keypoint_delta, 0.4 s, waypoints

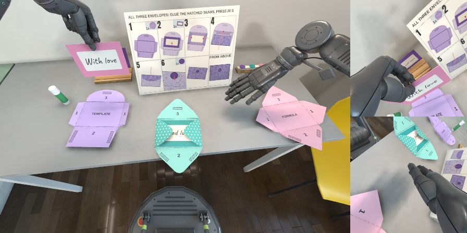R 302 422 352, 17 99 3, -97 17 -17, 30, tips 56 103 75, 27 144 97, 4 153 102, -18 145 97, -40 123 85. L -243 248 407, 2 99 -11, 4 -11 -99, 0, tips 15 -41 124, 24 -52 125, 7 -52 125, -10 -43 56, -22 -42 51. Base. Head 0 49. Camera 495, 0 85 53, 100 0 0

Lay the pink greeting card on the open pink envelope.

R500500500504499500495501499t500500501m500500500r500500500l500500500 L548488441505496480504499479t501489496i498506497m500504498r500500500l500500500 B500500500
